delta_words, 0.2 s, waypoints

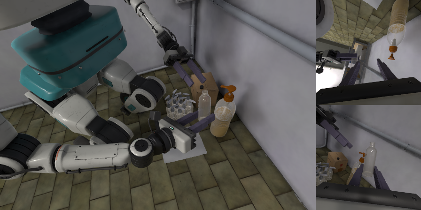R 103 437 302, 78 25 57, 62 -28 -73, 37. L 99 419 461, 45 33 -83, 75 36 55, 66. Camera 833, -11 76 64, 99 15 0

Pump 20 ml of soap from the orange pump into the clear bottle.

R close 8 L left 9 up 14 near 22 tipnear 4 cw 5 tipright 6
